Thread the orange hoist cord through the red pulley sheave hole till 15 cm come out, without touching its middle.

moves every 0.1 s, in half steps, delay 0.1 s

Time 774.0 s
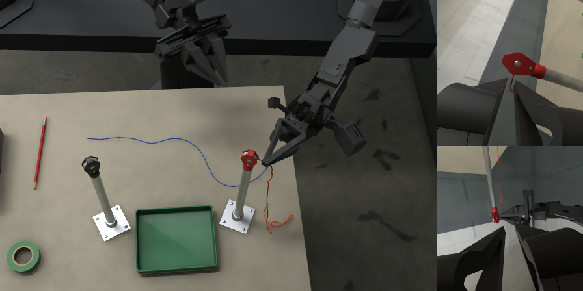C563 R512727391551509415585511552014 L531726349442502419492599508010

R458448497491498496500 L514450540
R424444492485496501500 L531448565496502502500
R392438486479494504500 L544444583496502497500
R372444482477492507500 L554458580494510488500
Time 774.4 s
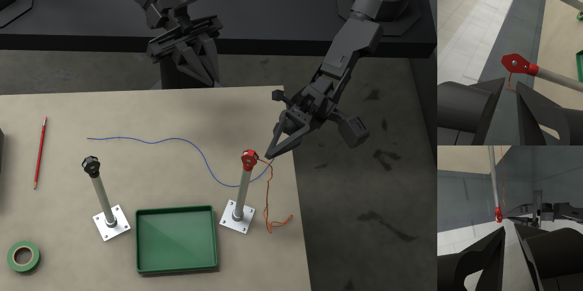C563 R504726390553507416583515553014 L535726356441505419494599510016

R365454481478490509500 L559472567494518479500
R364460484479488511500 L564486551494524470500
R368462487481488512500 L562496542494526462500
R368464488482490514500 L549510534497524459500
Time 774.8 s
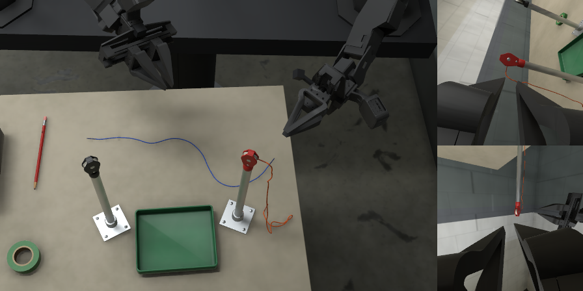C563 R483725387557504418579524556014 L544728364434514426508599512016

R369464490483492515500 L532524524501524459500
R368466491485494514500 L519534520503524458500
R370470492488496515500 L509536518503524458500
R385472495489498514500 L503536514502524456500
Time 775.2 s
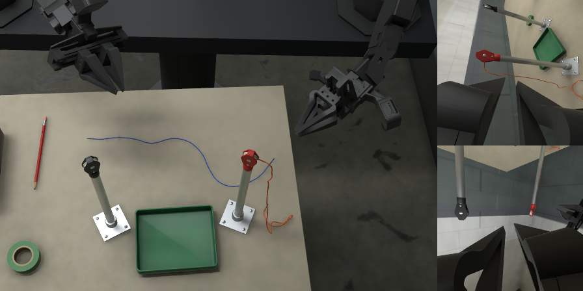C563 R462724384559505420575533558014 L548736368431533436531594515016

R407476498491498513500 L495542512504524455500
R436476501491498509500 L491546509504522455500
R457478504492500506500 L488546506503522453500
R475478504493500504500 L483544506501522453500
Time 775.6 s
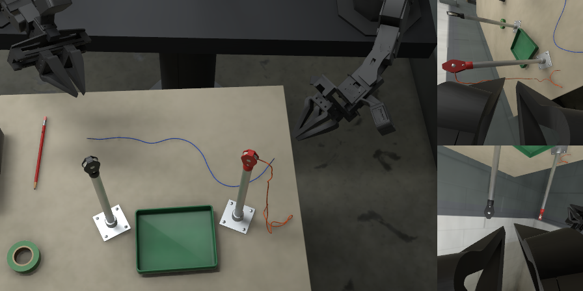C563 R450724383559508420572539557014 L548746370435553446554583516016

L482544505500520451500
L483546502497518450500
R494474505 L483546497495518451500
L484544495492516450500
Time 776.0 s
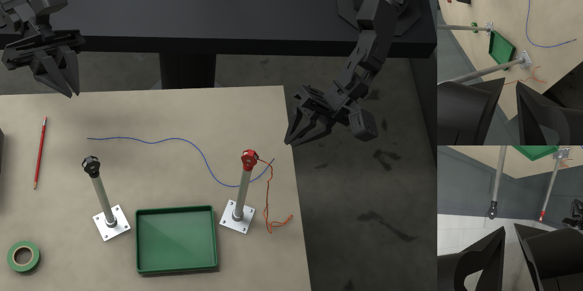C563 R449724383559509420571541557014 L546756372447570453575565512016

L485544492491516451500
L483542488486514451500
L481540485484514452500
L481538480481514454500
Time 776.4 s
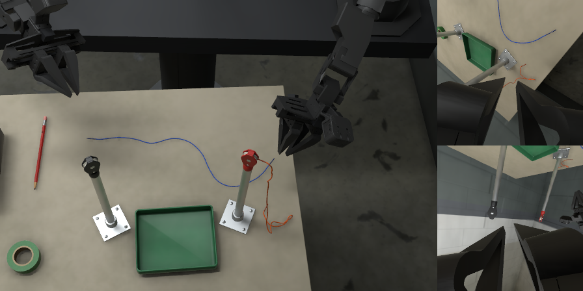C563 R449724383559509420571541557014 L544765371464581453590543505016

L479538477479514455500
L478546471480512461500
L476554465485510470500
L475554464490508480500
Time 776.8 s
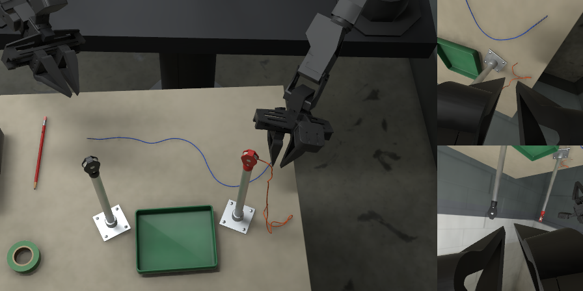C563 R449724383559509420571541557014 L541775369480584449598521497016

L474546462495506489500
L477530467
L480516474497502499500
hold
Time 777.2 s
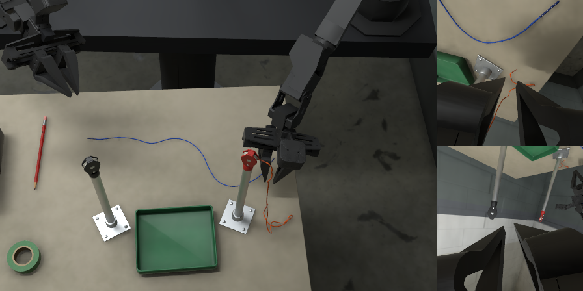C563 R449724383559509420571541557014 L539785365484585449599515495016

L487490488
hold
hold
L491488482493500504500
L494494470491498505500
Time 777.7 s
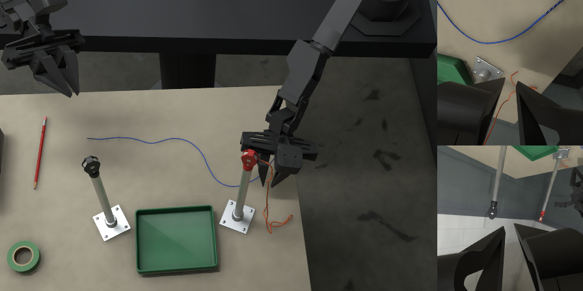C563 R449724383559509420571541557014 L539786364484585449599515495016

L493508454489496505500
L497516445489494505500
L500520455
L501516470495496503500
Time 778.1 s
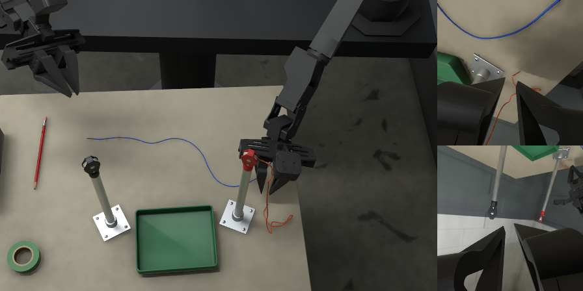C563 R449724383559509420571541557014 L538790359484583447599516497016

L497508481
L494500488
L494492488
hold
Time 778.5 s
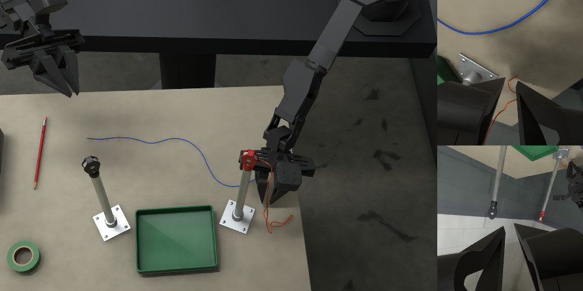C563 R449724384559509420571541557014 L539794358485583447599516498016

hold
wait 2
L494484488
L494488488
L493488486
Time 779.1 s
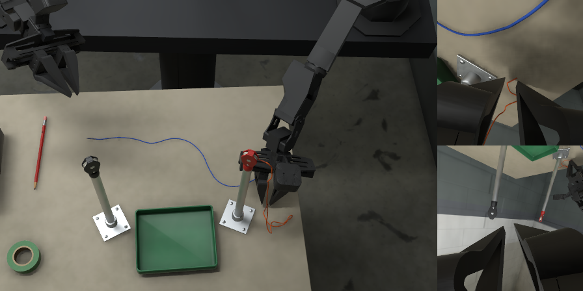C563 R449724384559509420571541557014 L539795358485583447599516498016

L493488486493500504500
L492486484
hold
L493488486
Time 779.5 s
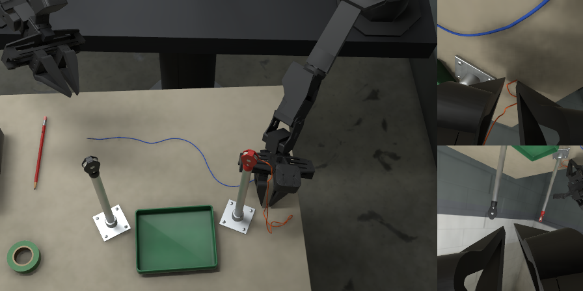C563 R449724384559509420571541557014 L539796357485583446599517498016

hold
hold
L496488488496500502500
hold
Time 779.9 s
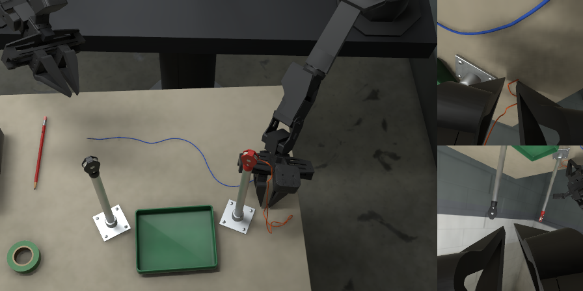C563 R449724384559509420571541557014 L538796357485583446599517498017

hold
hold
hold
hold
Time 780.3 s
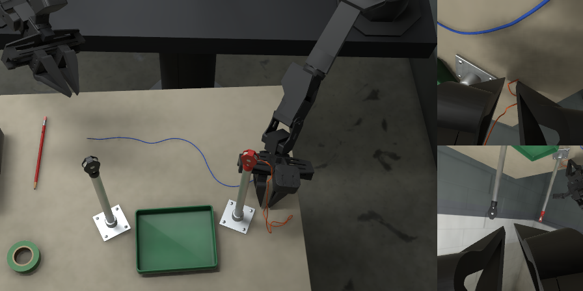C563 R449724384559509420571541557014 L538796357485582446599517498016

hold
hold
hold
hold
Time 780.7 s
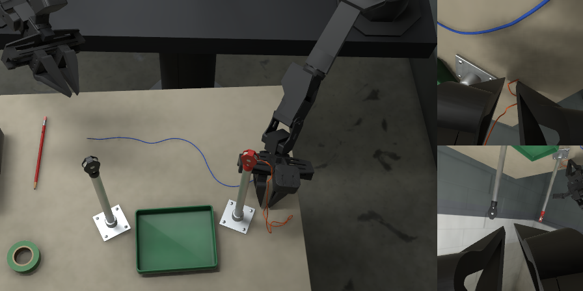C563 R449724384559509420571541557014 L538796357485582446599517498017

hold
L497488490496500502483
L497490490
hold
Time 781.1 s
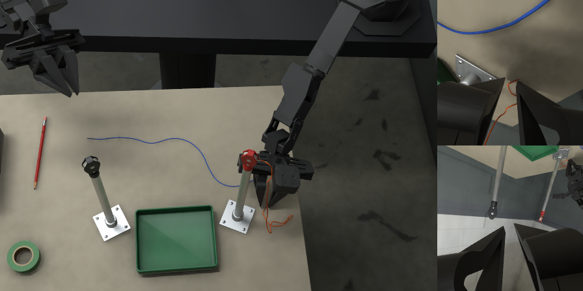C563 R449724384559509420571541557014 L538796357485583446599517498001

hold
hold
hold
hold
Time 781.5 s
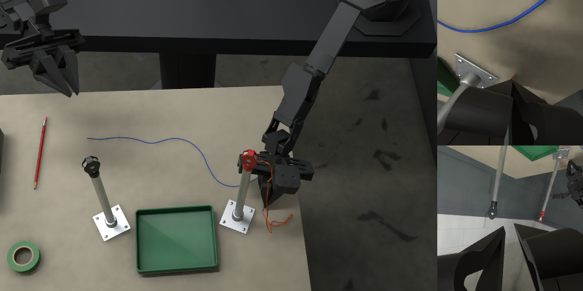C563 R449724384559509420571541557014 L538796356485582445599517498000

hold
hold
hold
hold
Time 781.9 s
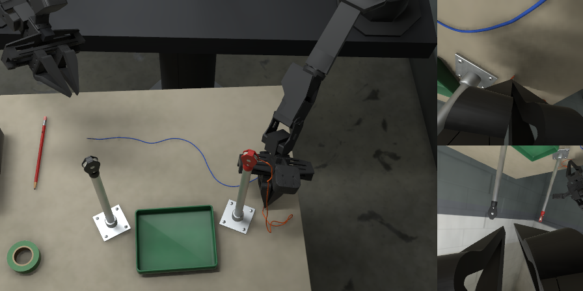C563 R449724384559509420571541557014 L538796356485582445599517498000

L493488486495502498500
L487484480491504496500
L486480480490506489500
L486478487489508483500
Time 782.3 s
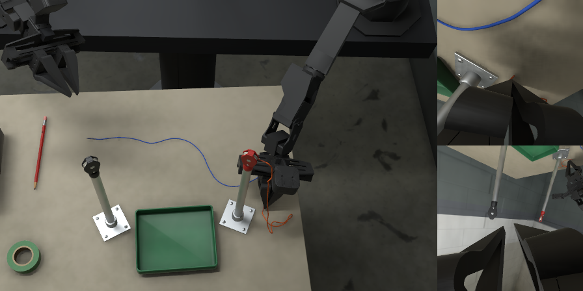C563 R449724384559509420571541557014 L538796355486582444599515496000

L487476491492508484500
L487476493492508488500
hold
L491480491494504496500
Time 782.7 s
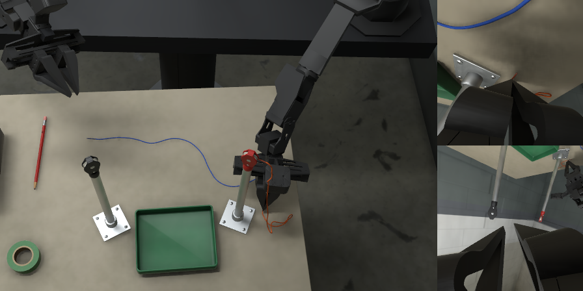C563 R449724384559509420571541557014 L537795355490581442600506492000

hold
hold
hold
L492482493496500502511
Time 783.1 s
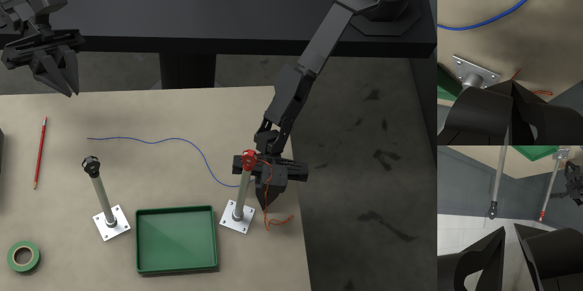C563 R449724384559509420571541557014 L537795355491581442600504491000

hold
hold
hold
hold
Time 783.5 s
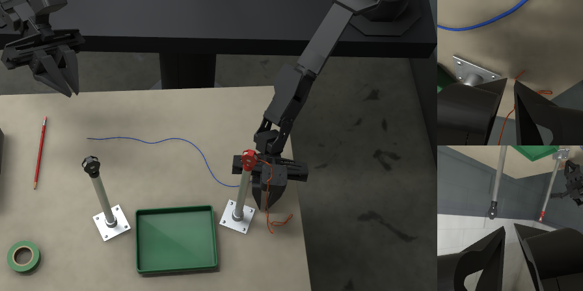C563 R449724384559509420571541557014 L537795355491581442600504491011

hold
hold
hold
hold
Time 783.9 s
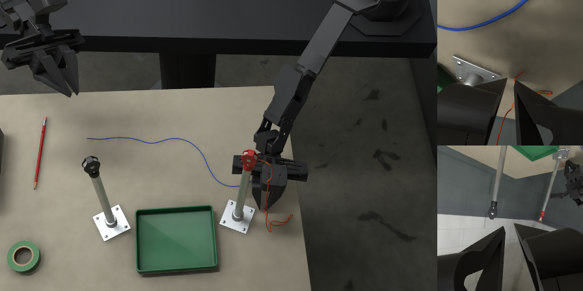C563 R449724384559509420571541557014 L537795355491581442600504491011

hold
hold
hold
hold
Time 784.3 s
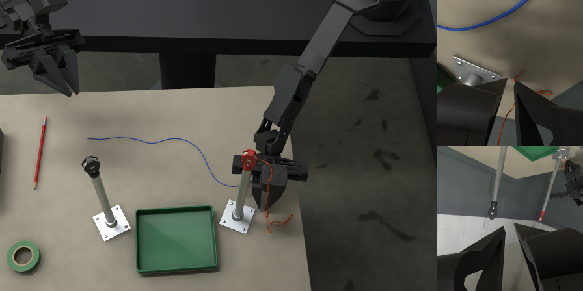C563 R449724384559509420571541557014 L537795355491581442600504491011

hold
hold
hold
hold
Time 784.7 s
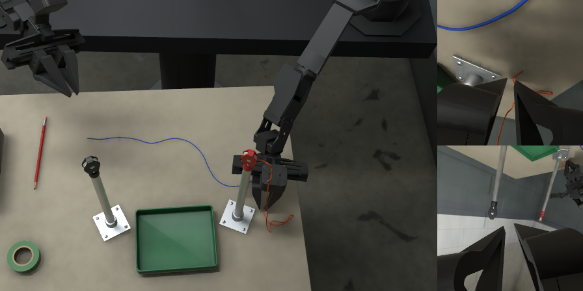C563 R449724384559509420571541557014 L537795355491581442600504491011

hold
hold
L492476493
L493472495495502503500
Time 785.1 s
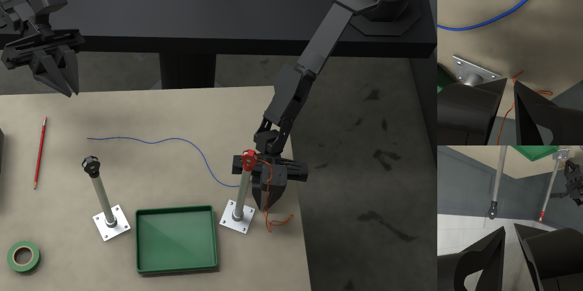C563 R449724384559509420571541557014 L537795355491581442600504491011

L490466494
L487458497493504504500
L490454503
L494452510
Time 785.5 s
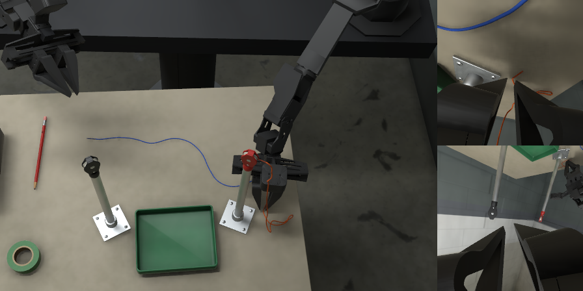C563 R449724384559509420571541557014 L537795355492581442600504491011

L496446509
L496448506
L495452503
L493454499
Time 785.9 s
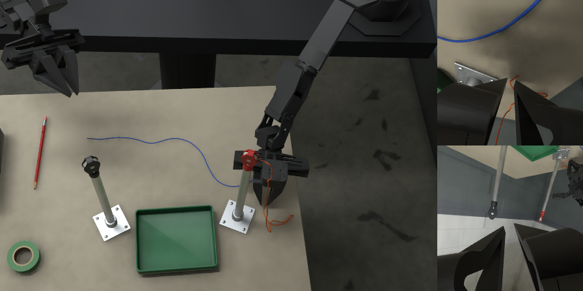C563 R449724384559509420571541557014 L538795358492581443599504490011

hold
hold
L489452492
hold
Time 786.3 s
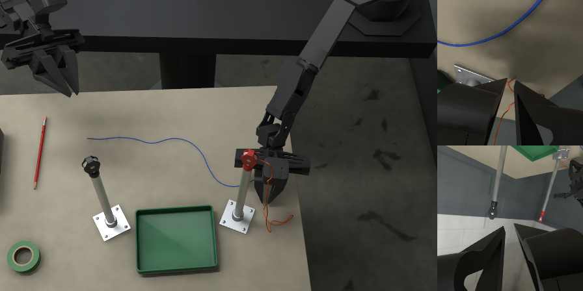C563 R449724384559509420571541557014 L538795359491581442599504490011

hold
L488456490
L489458488
L489462488
L488464486
L490466485
L489470483
hold
L491474482
L492478484
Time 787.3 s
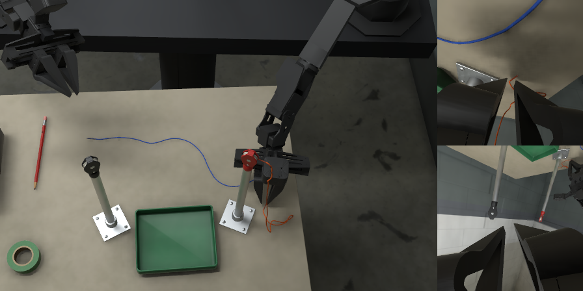C563 R449724384559509420571541557014 L538794358491581442599504490011

hold
hold
hold
L494482488495500503489
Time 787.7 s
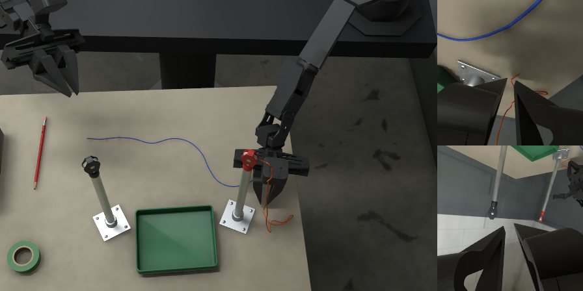C563 R449724384559509420571541557014 L537794358490580441599505490011

hold
L495484489
L495482489
hold
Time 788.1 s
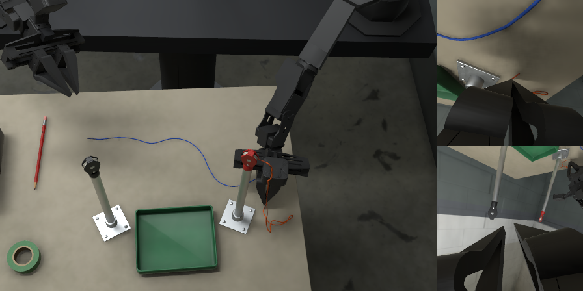C563 R449724384559509420571541557014 L537794357490580441599504490000

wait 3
L495478489495500503511
L497474490
L500476491
L501482493
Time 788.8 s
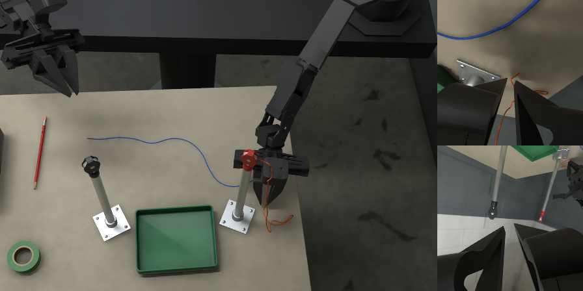C563 R449724384559509420571541557014 L537794357491580441599504490011

L503490496496502502500
L504498498498502501500
L504502498
L503504496500500500500
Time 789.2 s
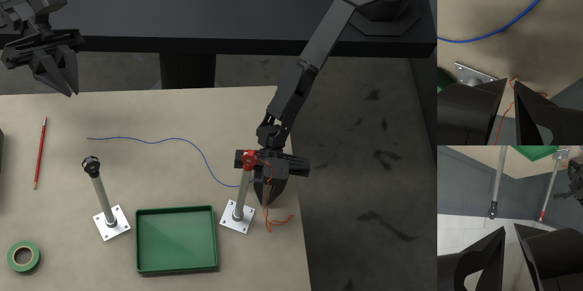C563 R449724384559509420571541557014 L538795358490580441599504489011

L503504496
L502500495
L502498495
hold
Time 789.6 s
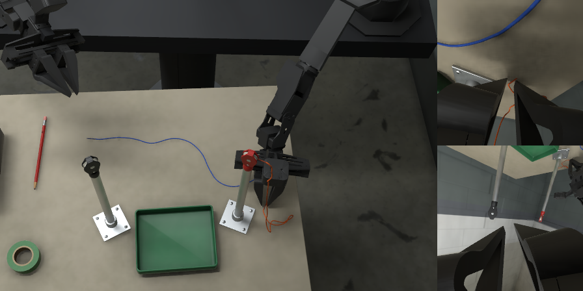C563 R449724384559509420571541557014 L538796358490580441599504489011

hold
L502498495498500501495
hold
hold
L501498497498500501497
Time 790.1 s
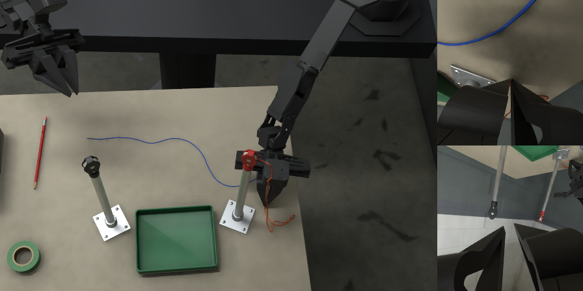C563 R449724384559509420571541557014 L538796358490580441599504489002

hold
L499498498498500501505
hold
L499498498500500500500
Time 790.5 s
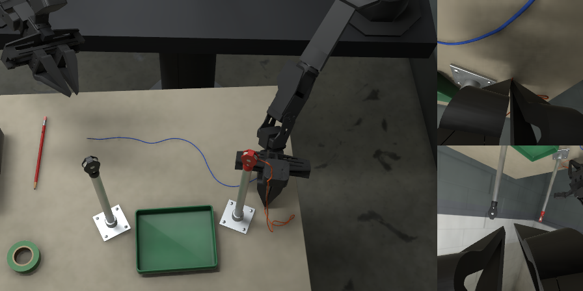C563 R449724384559509420571541557014 L538796357490580441599504489001

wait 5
L499496498
L496482497497498504500
L495464498496498505500
L493438508
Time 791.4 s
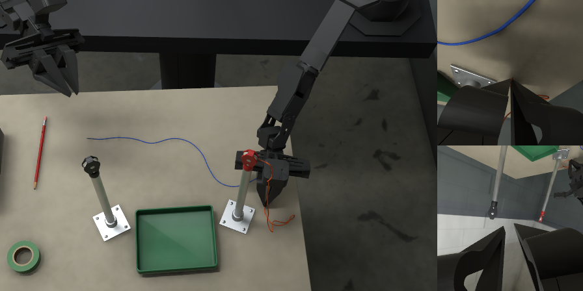C563 R449724384559509420571541557014 L538796357490580441599504489002

L493412522496500505500
L489390532
L485380541
L484388548
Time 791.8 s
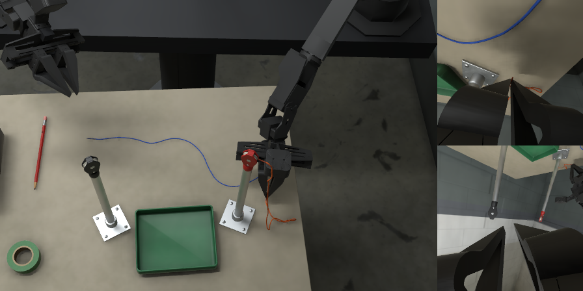C563 R449724384559509420571541557014 L538788362491580441599504490002

L481396555496500505500
L481400559503498505500
L480404562507496505500
L483414569513496503500
